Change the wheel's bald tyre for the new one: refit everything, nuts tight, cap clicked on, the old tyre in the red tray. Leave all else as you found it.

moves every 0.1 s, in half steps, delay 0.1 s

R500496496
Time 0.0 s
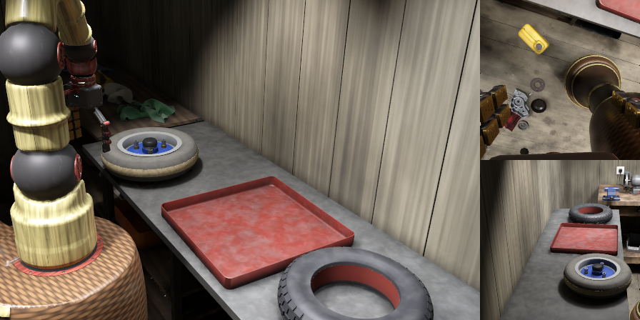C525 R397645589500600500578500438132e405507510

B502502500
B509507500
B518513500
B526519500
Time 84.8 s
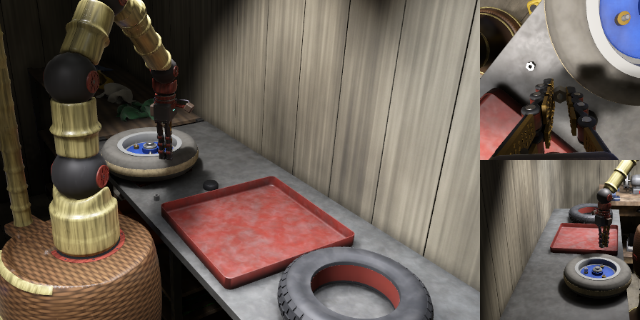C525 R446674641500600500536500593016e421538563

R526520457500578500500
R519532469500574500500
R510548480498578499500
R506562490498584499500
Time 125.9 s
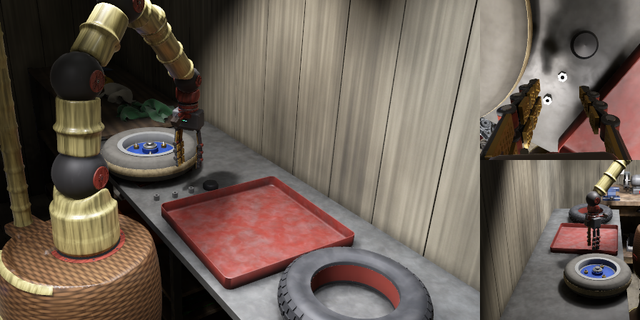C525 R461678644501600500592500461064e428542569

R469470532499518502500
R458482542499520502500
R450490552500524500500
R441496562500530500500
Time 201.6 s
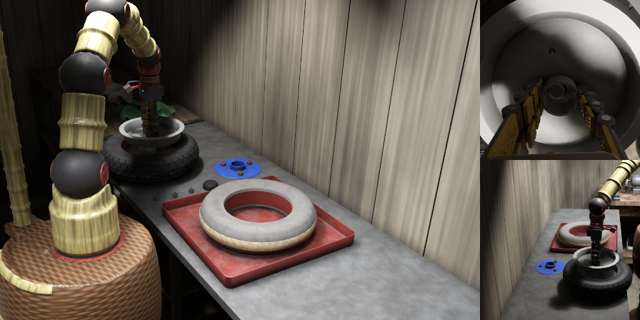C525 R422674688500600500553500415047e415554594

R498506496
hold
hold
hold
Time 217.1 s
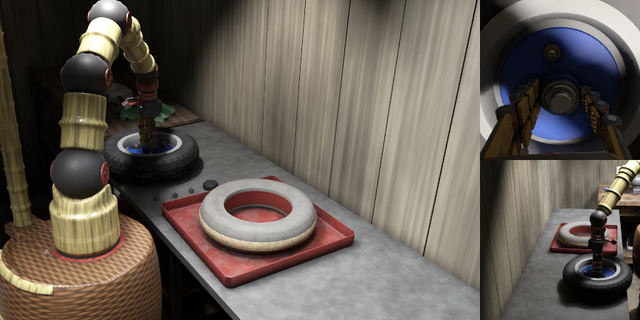C525 R422688688500600500552500415056e415560600

hold
R499498497
R499498497502500501511
hold
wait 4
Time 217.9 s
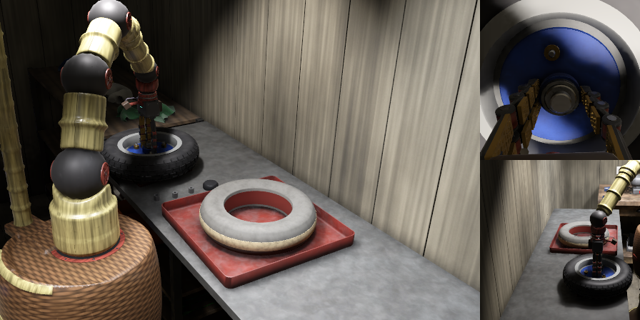C525 R422688688500600500552500415060e415560600

hold
hold
hold
R502496497
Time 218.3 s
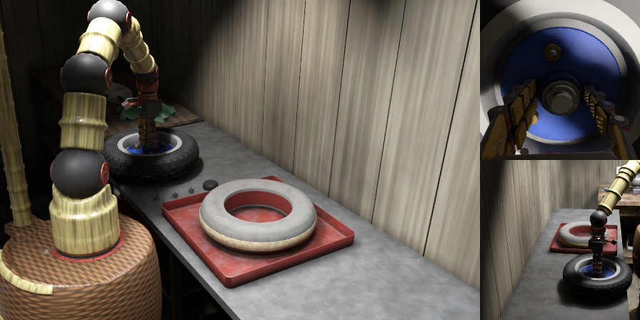C525 R422688688500600500552501415068e415559600

hold
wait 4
R500494496
hold
hold
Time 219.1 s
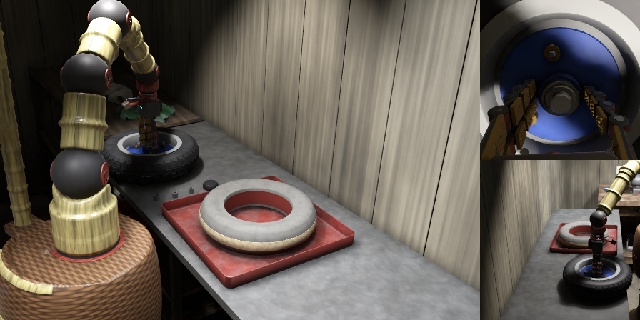C525 R422688688500600500552501415068e415559599

hold
R499480497
R500462496500500500465
R501444494
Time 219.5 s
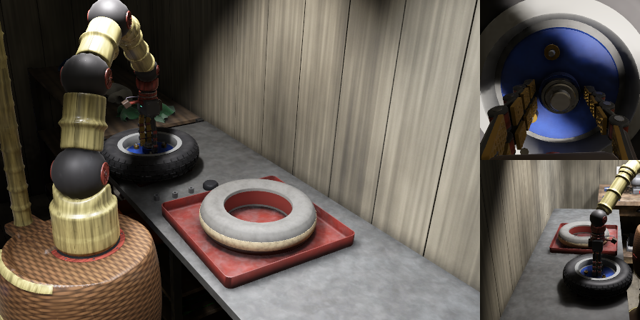C525 R422684688500600500552500415068e415558598

R503440488500498500500
R506448475500494500500
R509466459498488499500
R514482438498480499500
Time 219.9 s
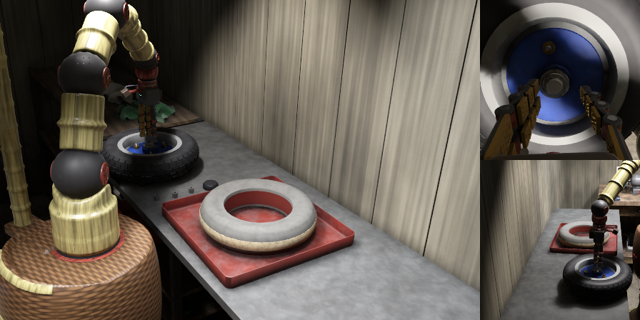C525 R423674683500600500556500417049e415552591

R518492420500474500500
R522496406500468500500
R523496397500464500500
R523496397500460500500
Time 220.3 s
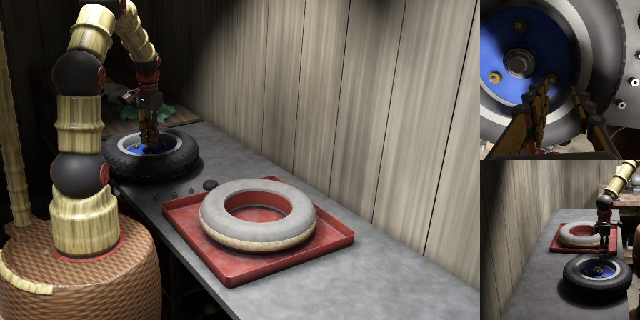C525 R427674664500600501574501433033e416544577

R523498400498458499500
R522498401498458499500
R521498403497460501500
R519500418497466501500
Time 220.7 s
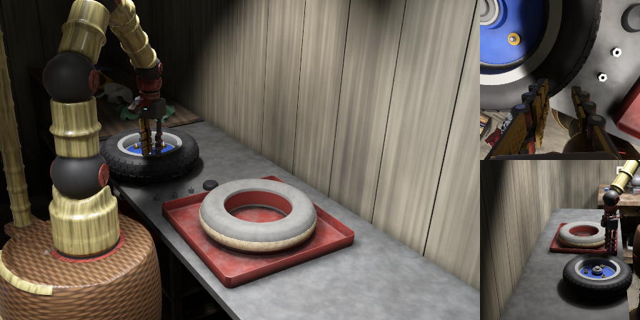C525 R432674643499600501591501458033e416537562

R515506432498474499500
R512516449498478499500
R510526457498480499500
R508538467498482499500
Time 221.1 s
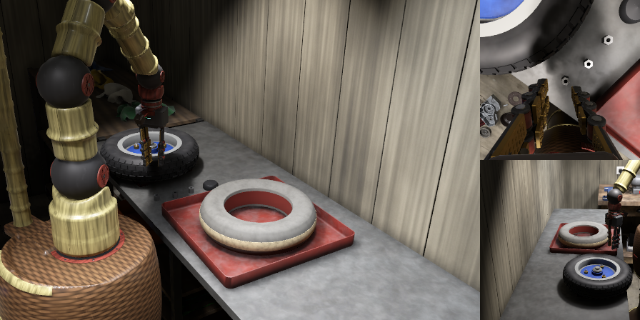C525 R434678631500600500597501476033e417536556

R506548475500482500500
R502560485500480500500
R501566494500482500500
R501556498501488498500
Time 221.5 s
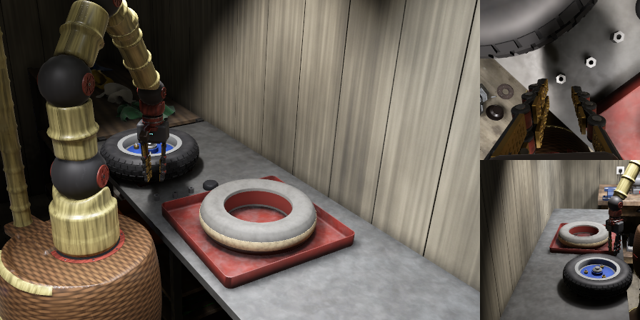C525 R435691628499600500599501490032e419540563

R499538497501494498500
R499516497
hold
hold
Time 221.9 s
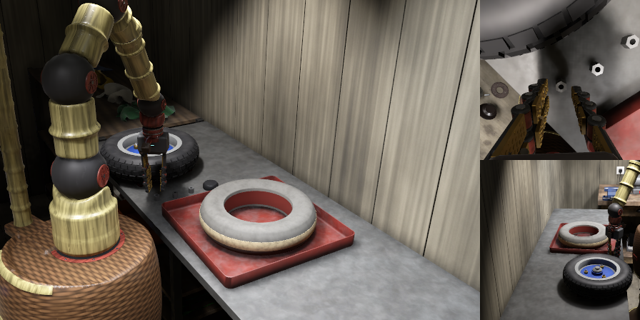C525 R435696628500600500600500492033e420543566

R502508497500498500500
R502520497
R501526498500498500500
R503524499
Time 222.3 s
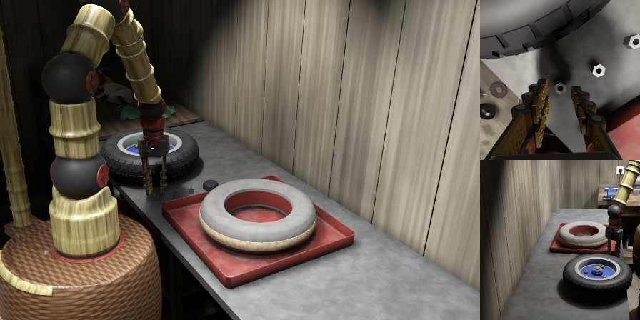C525 R435700628500600500600500494033e420545569

R501522498
R500516496
R499508497
hold
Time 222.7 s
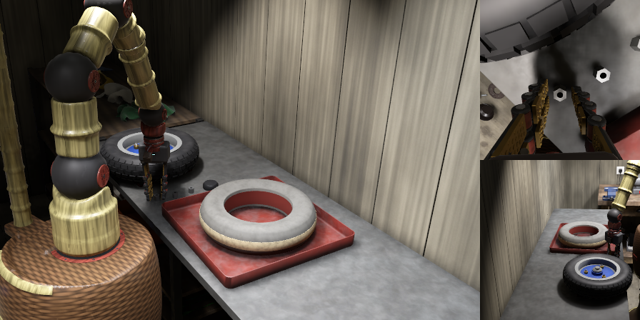C525 R436704628500600500600500494032e421547572

hold
R500496496500500500468
hold
hold
R501496498
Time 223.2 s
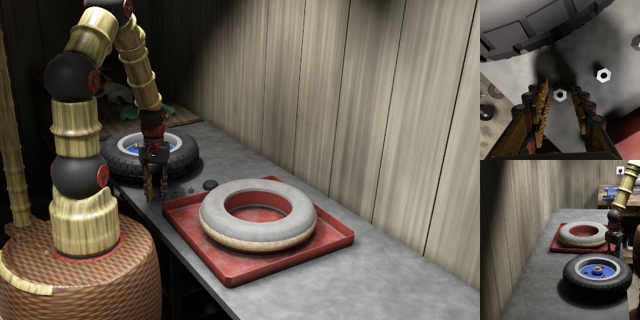C525 R435704628500600500600500494033e421547572

hold
hold
hold
hold
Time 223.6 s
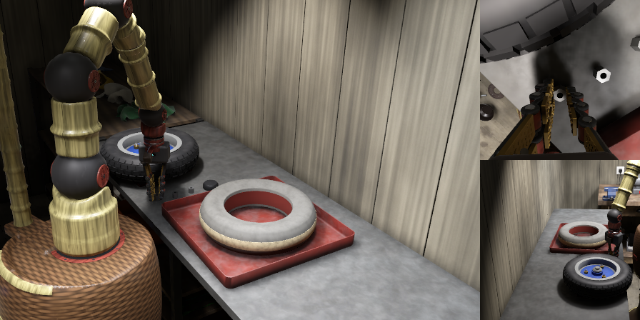C525 R436704628500600500600500494017e421547572

hold
hold
hold
hold
R499480497
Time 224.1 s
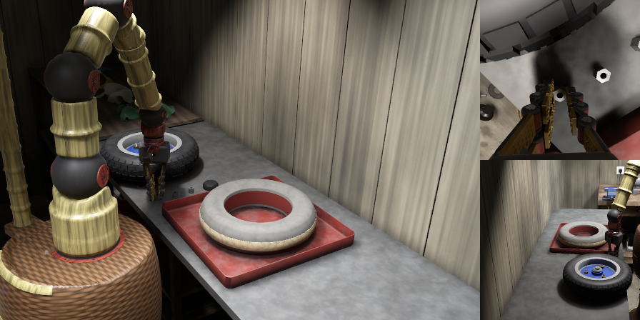C525 R436704628500600500600500494016e421547572

R499460497502498501500
R499434497502490501500
R500416496500480500500
R501410498498462499500
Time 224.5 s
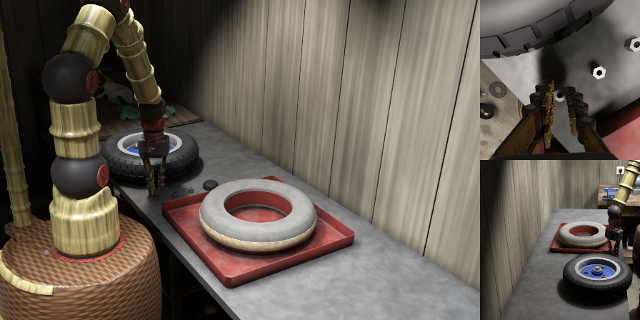C525 R435695628500600501600500499016e419541563

R500416500497446501500
R496428507499442502500
R494440517500446500500
R487454529500446500500
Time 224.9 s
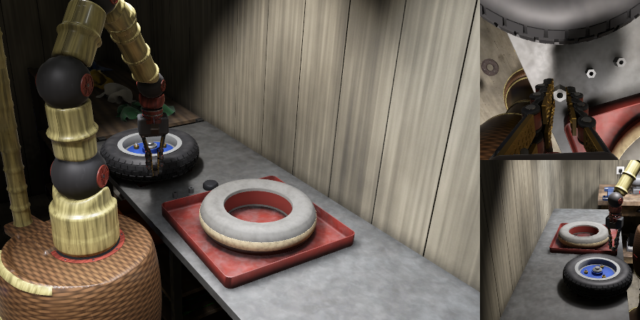C525 R435678629500600500593500536016e416536555

R482464541500444500500
R476478551500436500500
R473488561500428500500
R470494568502416501500
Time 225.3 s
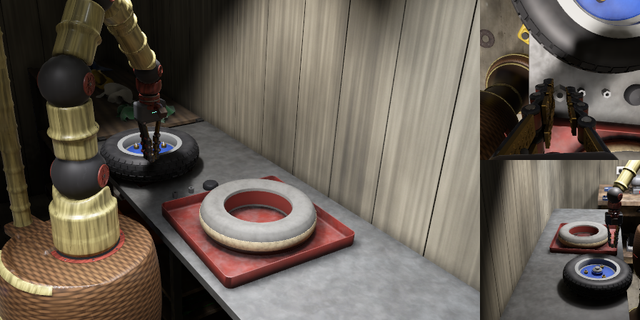C525 R431672640500600500568500573016e415537561

R467496574502408501500
R466496575502404501500
R465496577502404501500
R464496579502404501500
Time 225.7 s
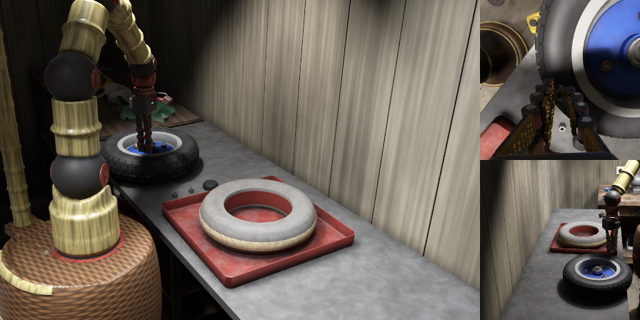C525 R424672657500600499506501600016e414541574

R464496583503404502500
R464496586503406502500
R461496587502408501500
R461494587503418499500
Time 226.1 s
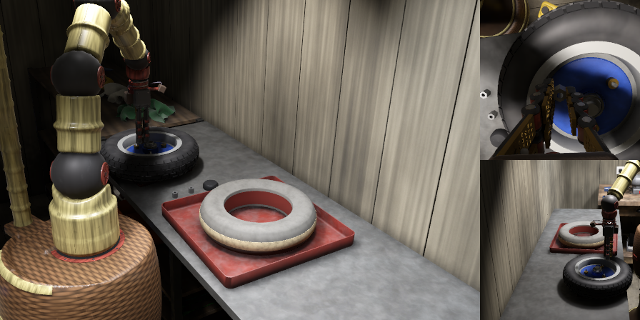C525 R416672676500600499439501579016e411549587

R464496579504434500500
R474496559503458502500
R483496536502480501500
R493494515
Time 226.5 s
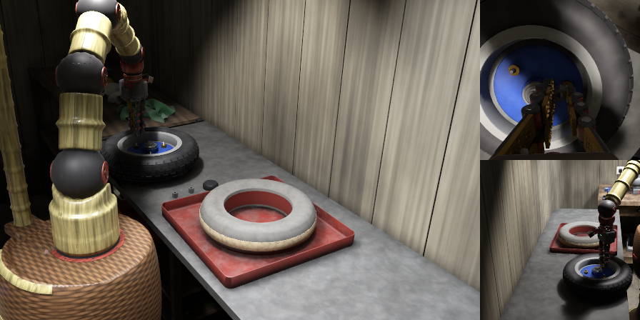C525 R409672692500600499412500547016e409555597

hold
hold
hold
hold
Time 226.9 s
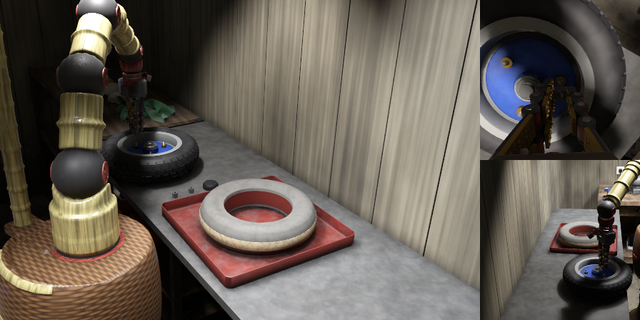C525 R408672693500600500411500547016e409555597

R500502500
R500504500
R501506498
R502506497
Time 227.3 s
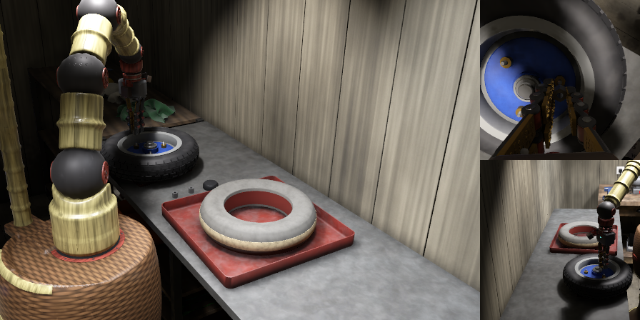C525 R408673693500600500412500547016e409556598

R500508496
R500508496
R500508496
R500508496
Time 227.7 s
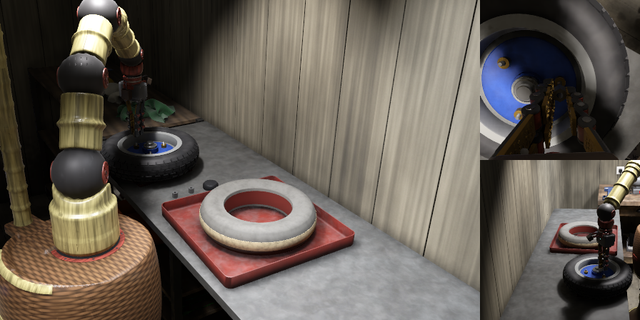C525 R408676693500600500412500547016e409557599

R499506497
R501506498
R501506498
R500508496
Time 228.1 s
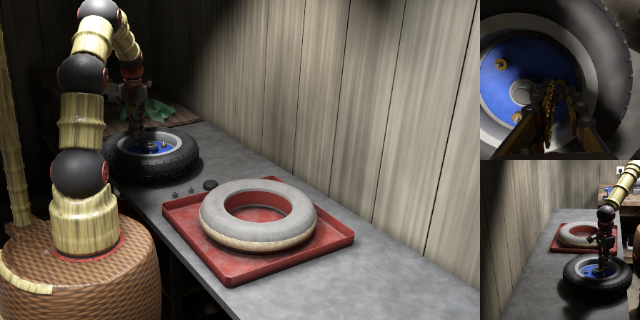C525 R408678693500600500412500547016e409558600

R500506496
R499506497
R501506498
R499508497
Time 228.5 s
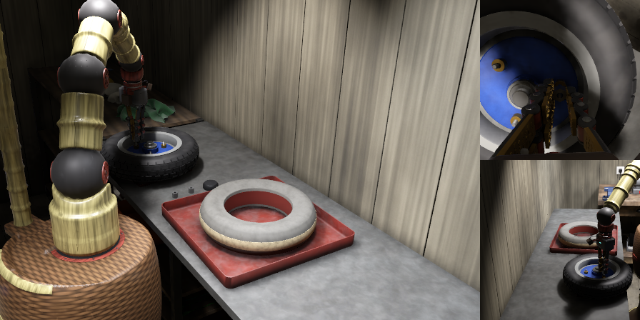C525 R408680693500600500412500547016e409559601

R500508496
R500508496
R502506497
R501506498
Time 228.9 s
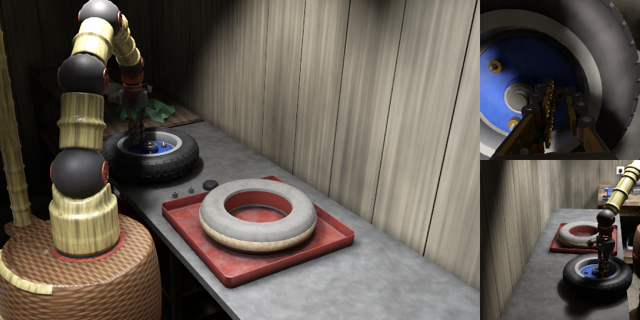C525 R408683693500600500412500547016e409560601

R499506497
hold
hold
R499502497500548500500
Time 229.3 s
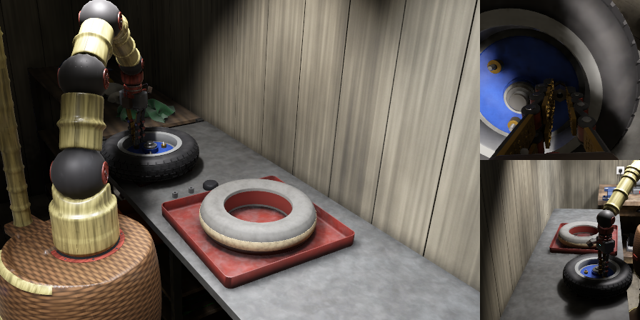C525 R408683693500600500412500547016e409560602

R502500497500596500500
R502500497502616501500
R500498496500618500500
R499498497500618500500
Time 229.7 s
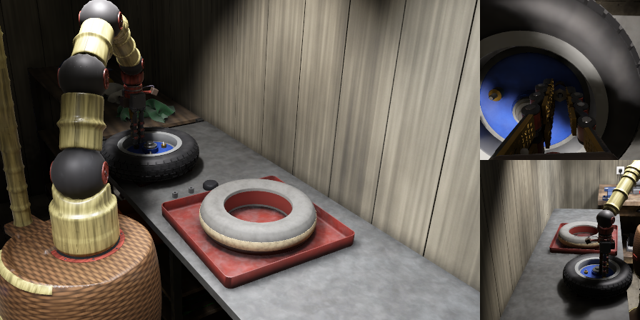C525 R408683693500600500460500591016e409560601

R499498497500618500500
R499498497500618500500
R501500498500618500500
R501500498500618500500
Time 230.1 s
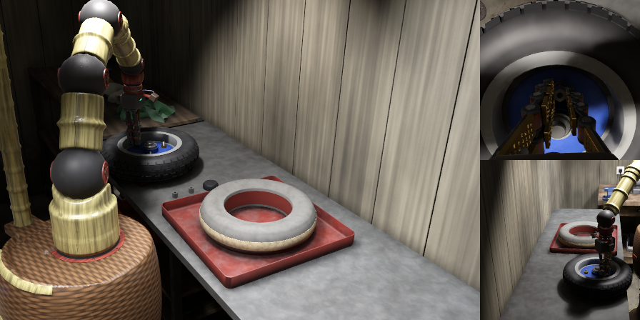C525 R408683693500600500545500590016e409560601

R501500498500616500500
R501500498500616500500
R501500498500618500500
R501500498502618501500
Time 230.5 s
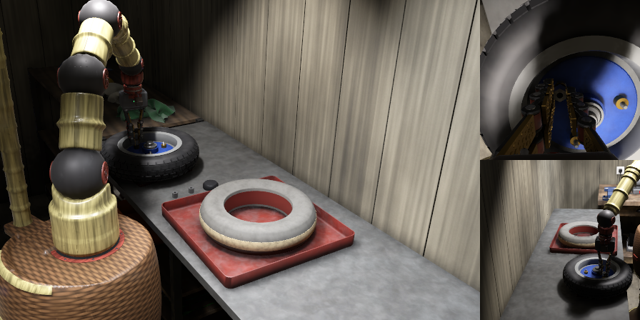C525 R408683693500600500597500524016e409560601

R501500498502618501500
R501500498500618500500
R501500498500616500500
R501500498500616500500
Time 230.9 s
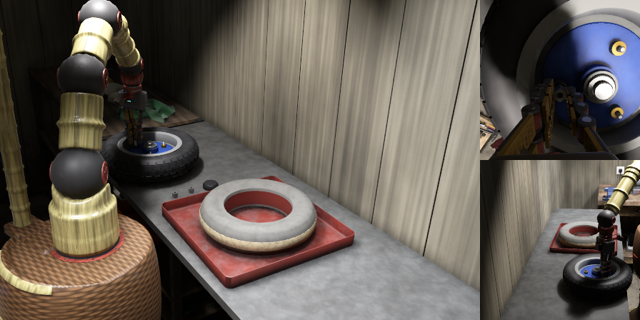C525 R408683693500600500580500441016e409560601

R501500498500618500500
R501500498500618500500
R501500498500618500500
R501500498500618500500
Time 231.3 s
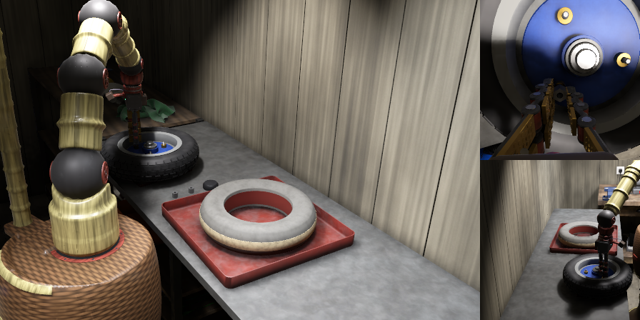C525 R408683693500600500506500400016e409560601

R502500497500618500500
R502500497500616500500
R502500497500608500510
R502500497500570500509
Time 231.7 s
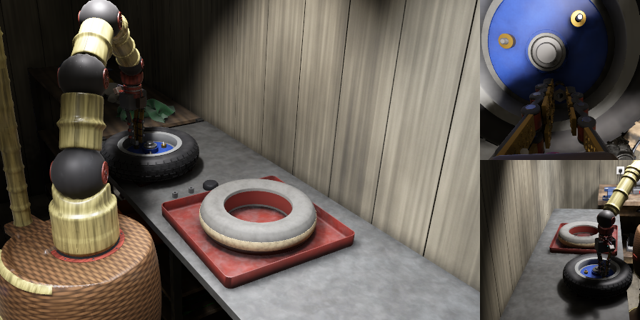C525 R408683693500600500428500430016e409560601

hold
R502500497500504500500
hold
hold
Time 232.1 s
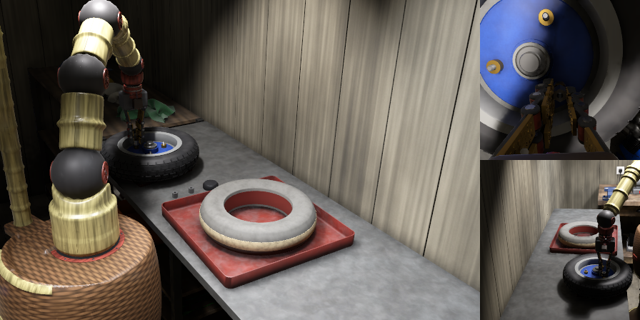C525 R408684693500600500415500447021e409560601

R500494496500492500500
R499494495500452500500
R500496496502408501500
R500498496502386501500
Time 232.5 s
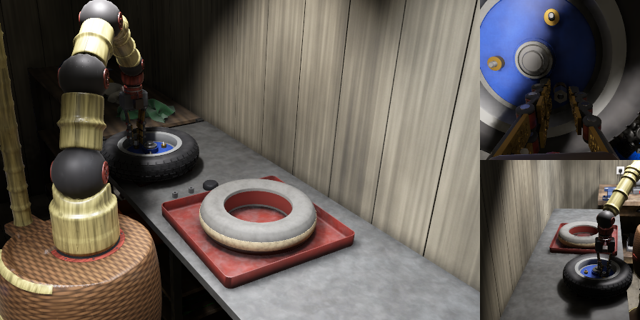C525 R408683693500600500431500428025e409560601

R502500497501384498500
R501498498501384498500
R499496497500384500500
R499496497500382500500
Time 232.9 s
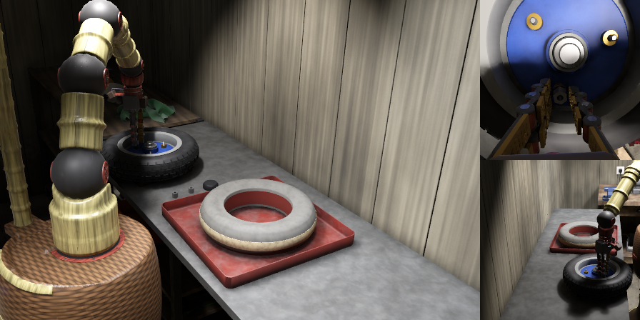C525 R408684693500600500510500401025e409560601

R502496497500382500500
R502496497500384500500
R500496496500384500500
R499496497500384500500
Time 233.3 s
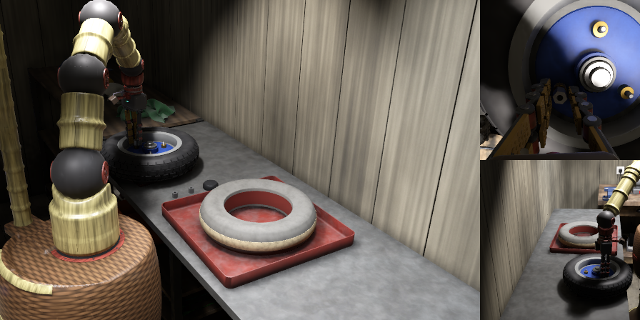C525 R408684693500600500583500444025e409560601

R499496497500384500500
R499496497502384501500
R500496496502382501500
R502496497501382498500
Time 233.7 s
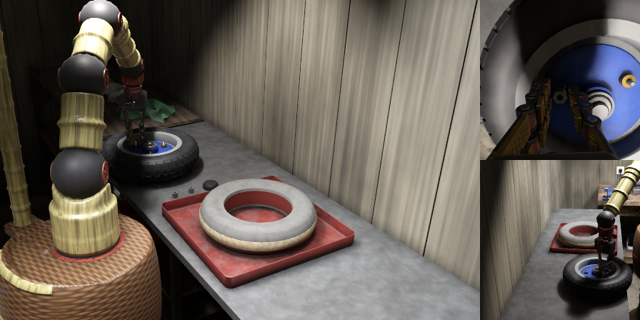C525 R408684693499600500596501527025e409560601

R502496497501384498500
R499496497500384500500
R499496497500384500500
R499496497500384500500
